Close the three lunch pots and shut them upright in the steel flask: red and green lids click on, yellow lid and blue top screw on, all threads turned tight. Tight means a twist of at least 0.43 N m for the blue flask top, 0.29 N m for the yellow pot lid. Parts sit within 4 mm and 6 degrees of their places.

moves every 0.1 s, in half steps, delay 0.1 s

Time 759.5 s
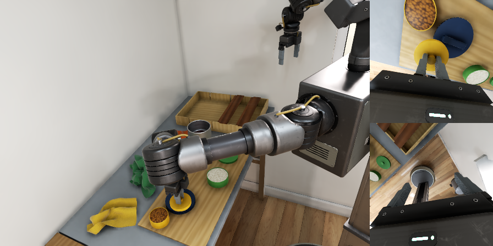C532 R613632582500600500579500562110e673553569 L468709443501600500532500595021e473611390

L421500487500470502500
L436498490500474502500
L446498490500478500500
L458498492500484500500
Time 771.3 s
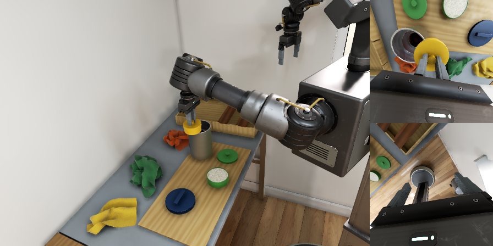C532 R613632582500600500579500562110e673553569 L489673529501600500445500416021e493586470

L528500555502476500500
L522500541500480500500
L517500531500486500500
L511500520500492500500
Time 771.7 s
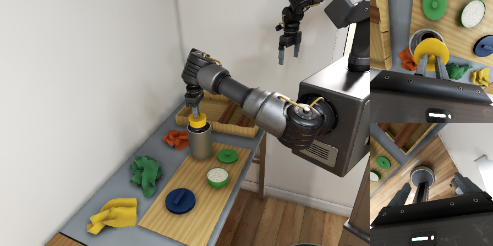C532 R613632582500600500579500562110e673553569 L495673540501600500461500408021e502589480

hold
L502500502
hold
hold
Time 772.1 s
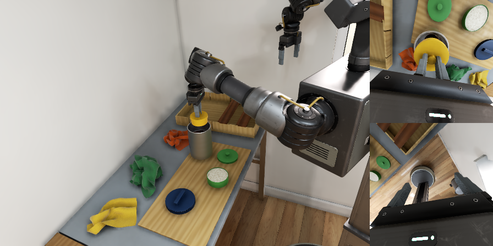C532 R613632582500600500579500562110e673553569 L496673543500600500464500407021e505590483

hold
hold
L498508500
L494520500
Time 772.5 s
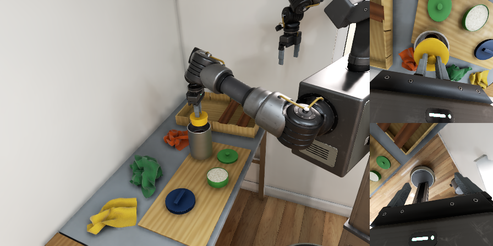C532 R613632582500600500579500562110e673553569 L496674543501600500464500407021e505590483

L492538500
L492550500500498502500
L494566500
L498572500
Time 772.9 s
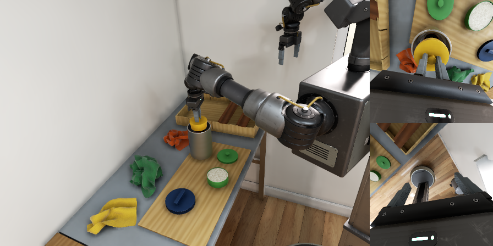C532 R613632582500600500579500562110e673553569 L495682543500600500465500406021e505595484

L500570498
L502562498
L500552500
L500544500
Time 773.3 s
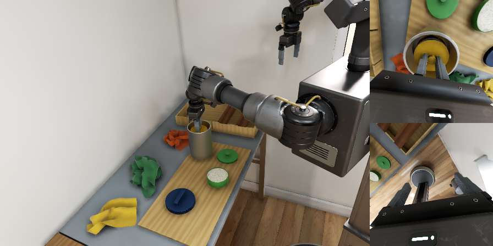C532 R613632582500600500579500562110e673553569 L495696543500600500465500406021e505604486

L502540500
L502538500
L502540498
L500544498
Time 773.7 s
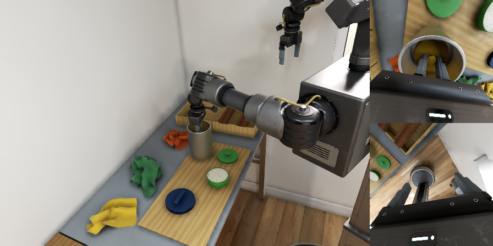C532 R614632582500600500579500562110e673553569 L495702543497600500465499406021e506609487

L496542500
L496514502
hold
hold
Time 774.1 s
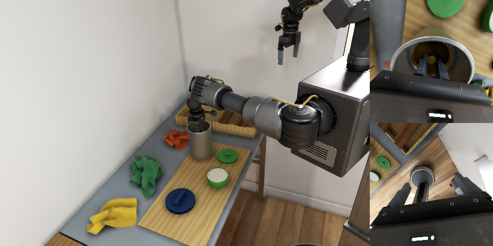C532 R613632582500600500579500562110e673553569 L495707544500600501465501406021e506613487

hold
hold
hold
L498492500
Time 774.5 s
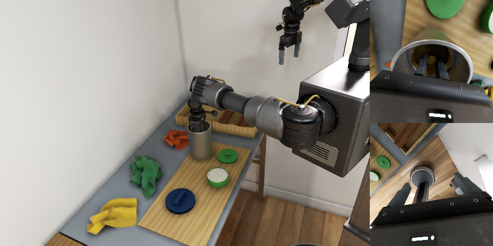C532 R613632582500600500579500562110e673553569 L495707543500600501465500406021e506613487

L498478500
L498454500
L500434500
L500418498500490500500
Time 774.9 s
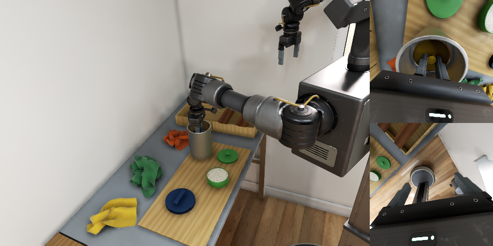C532 R613632583500600500579500562110e673553569 L495702544500600500465500406021e506610487

L500412498500480500500
L500416498500474500500
L502424500500474498500e502448494
L504436500500476498500e508452500
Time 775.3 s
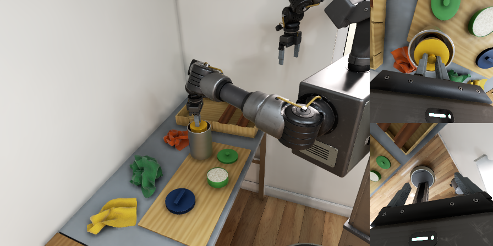C532 R613632582500600500579500562110e673553569 L495685543500600500478500402021e504600485

L506446500498480500500e510456498
L508458500500484500500e508472502
L508468500500488500500e504480498
L506482500500492500500e504486500
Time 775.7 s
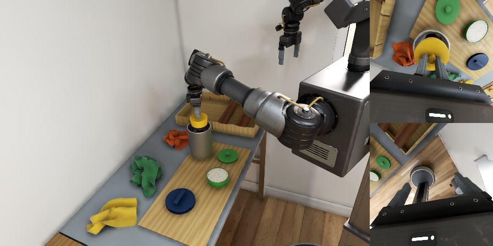C532 R613632582500600500579500562110e673553569 L496675543500600500491500400021e505592484

L502490500e504492502
hold
hold
hold
hold
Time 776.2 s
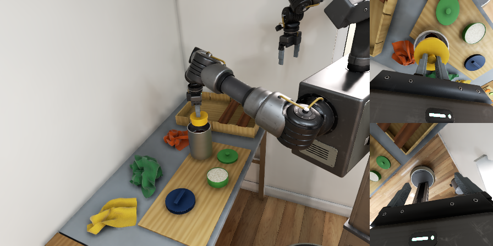C532 R613632582500600500579500562110e673553569 L496674543500600500494500400021e506590484

hold
L496508500
L492520498
L490536498
L490550498
L494564498
